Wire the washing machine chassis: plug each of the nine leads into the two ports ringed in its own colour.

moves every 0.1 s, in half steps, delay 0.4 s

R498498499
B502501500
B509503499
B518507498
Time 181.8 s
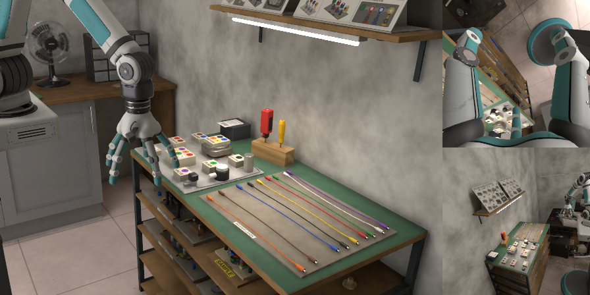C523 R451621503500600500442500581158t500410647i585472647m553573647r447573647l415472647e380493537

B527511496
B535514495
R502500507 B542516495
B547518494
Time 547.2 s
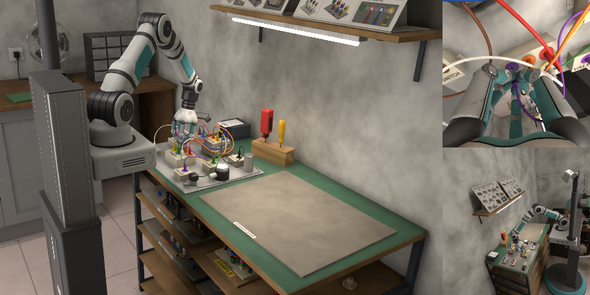C523 R459683702482597481433474431005t500485643i510496645m505506643r495506644l489497646e442554643

R499514497t500519487i467511470m481475473r519475473l535511469
R497520495t500522484i463512465m479472468r521472468l538512464
R497524495t500525481i461513459m477470463r523470463l540512458
R497530495t500526480i460513456m476469460r523469460l542513456
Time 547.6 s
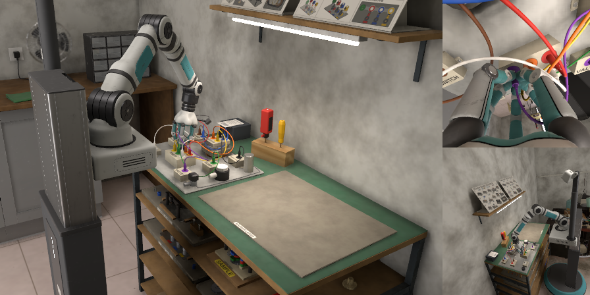C523 R459685702482597481433474431005t500485643i510496645m505506643r495506644l489497646e442555644

R496532494
R496528492i460513457l541512456
R496524492
R497514495
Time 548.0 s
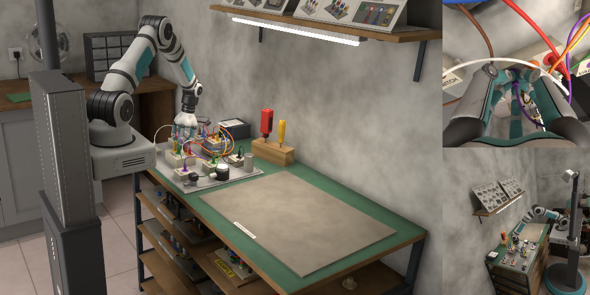C523 R459687702482597482432474431004t500486642i510497645m505506643r495506643l489497645e443556645

R497502495
R499500496
hold
hold
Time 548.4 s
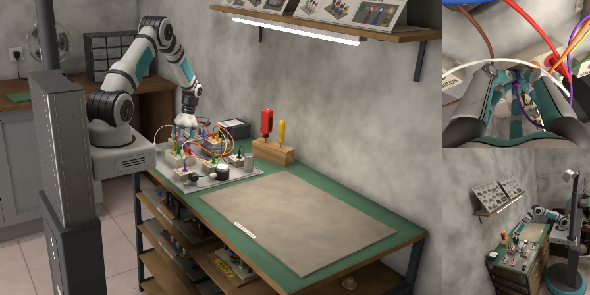C523 R459687702482597482432475431004t500487642i510497645m505506643r495507643l489498645e443557645

R499496496
R499494496
Rt500523482i462513461m478471464r522470464l540511460
Rt500524482i461513460m477470463r522470463l540511459
R499494497t500525480i460513457m477469460r523469460l542512456
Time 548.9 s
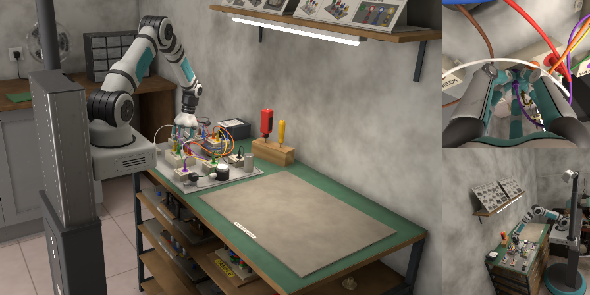C523 R459687702482597481433474431004t500486642i510497645m505506643r495507643l489498645e443556645

hold
Rt500525481i460513458m477470461r523469461l541512457
Rt500519487i469511471m482477474r518476474l532509470
Rt500505498i490504492m495495494r505494494l511503491
Rt500494504i508498501m506510503r494509503l493497501
Rt500493504i511497501m508512503r492512503l490496501
Rt500492504i511496502r491513504l489496502
R499498496t500495502i510497502m504506502r495507502l493497501
Rt500499500i507498501m501502501l498499501
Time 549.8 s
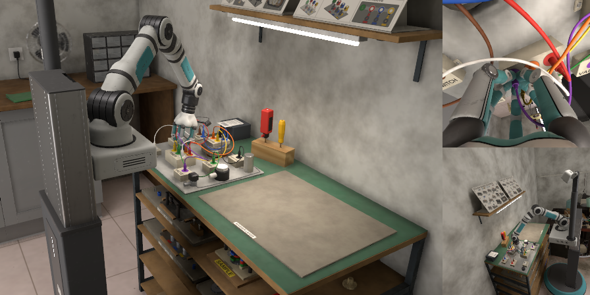C523 R459687702482597481433474431005t500485643i511496645m506506643r495507644l489497645e443556644

Rl501500500
R502494501r501500500
R505486504i500500501
R505464504i498500500
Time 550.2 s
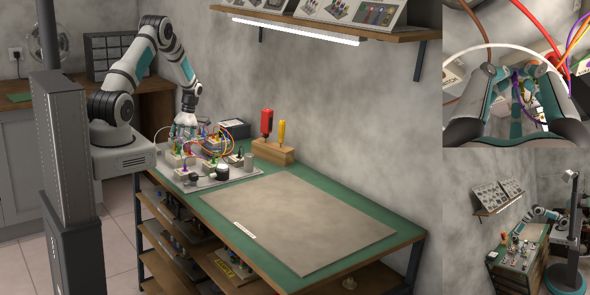C523 R459686702482597481433474431028t500478647i521493647m513517646r486518647l479493647e443556644

R502438501502500501500i496501500
R499406497505500497500i496501499
R497392497506500496500
R497424497
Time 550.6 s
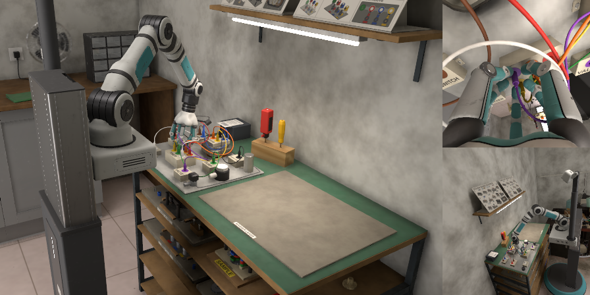C523 R459685702482597481433474431028t500478647i525492647m513518647r487518647l479493647e443556644

R499472497
R501498498500500500500
hold
hold
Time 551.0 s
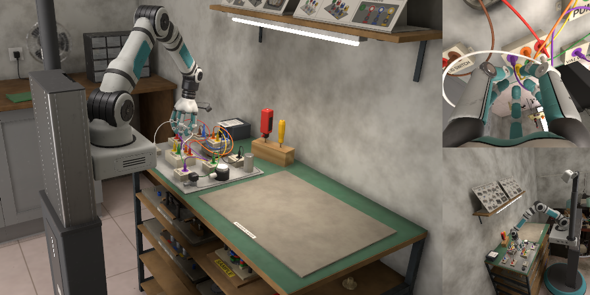C523 R459668703484597484432477430028t500478647i522493647m513518647r487518647l479493647e440546637

hold
hold
R500446494514500490500t500499500i501500500m501501500r499501500l499500500
R502394488528500479500t500496500i504499500m503504500r497503500l496499500
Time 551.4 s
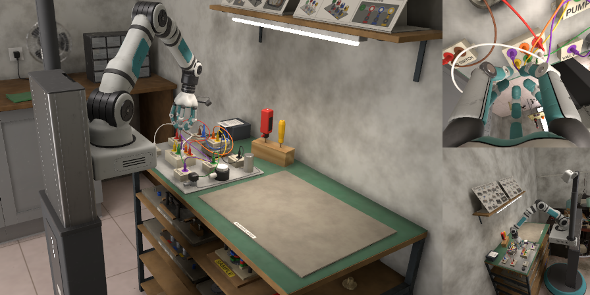C523 R460665703484597484432478430028t500478647i521493647m513518647r487518647l479493647e439544635

R508374467533500477500t500492500i507498500m505506500r495506500l492498500
R521392446531500476500t500490500i510497500m506508500r494508500l490497500
R539420424525502481500t500489500i511496500m507509500r493510500l488496500
R553454399516500488500t500491500i509497500m506508500
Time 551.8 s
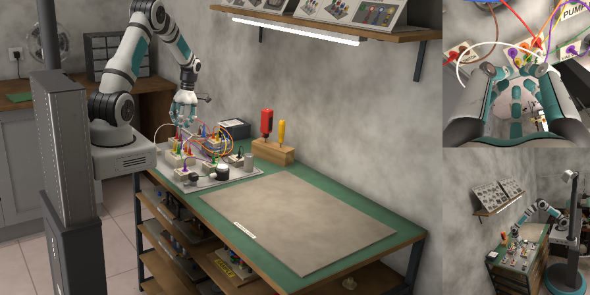C523 R460662703487598487432482429028t500478647i521493647m513518647r487518647l479493647e437541632

R565486382506500496500i506498500l494498500
R568510379498500499500r498503500
R557520392493502502500
R533514435
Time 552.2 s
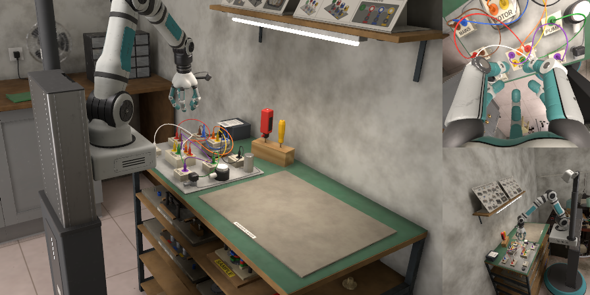C523 R466638691504599512430511429051t500466647i532490646m519527647r480527647l468490647e428524606

R510504476
R499500497496500499500
hold
hold
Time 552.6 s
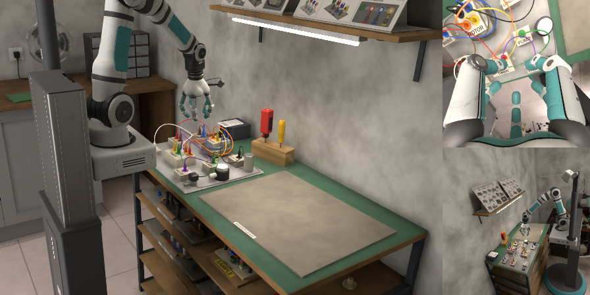C523 R479639668504599511430511429060t500462647i536488647m522531647r478531647l464489647e427520593

hold
hold
hold
hold
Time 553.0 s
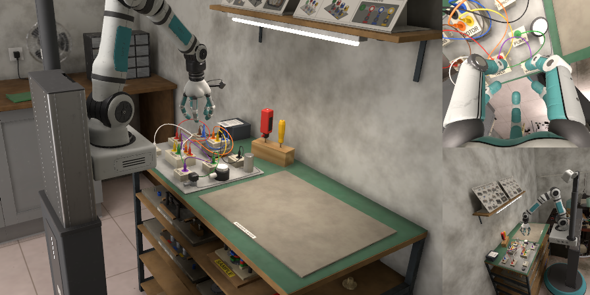C523 R479640667505599509430510429060t500462647i536488647m522531647r477531647l464489647e427520593

hold
hold
hold
hold
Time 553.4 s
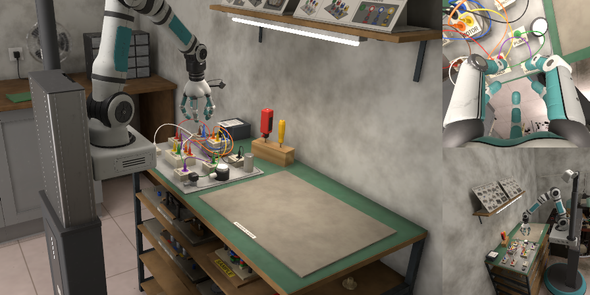C523 R479640667505599509430510429060t500462647i536488647m522531647r477531647l464489647e427520593

hold
hold
hold
hold
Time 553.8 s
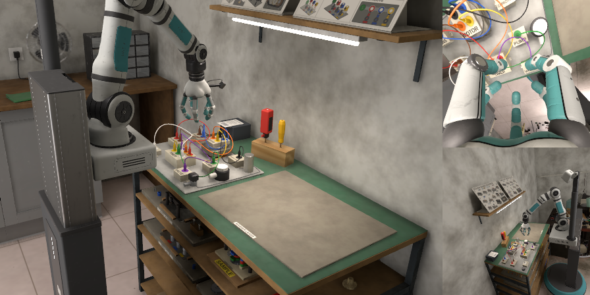C523 R479640667505599509430510429060t500462647i536488647m522531647r477531647l464489647e427520593

done
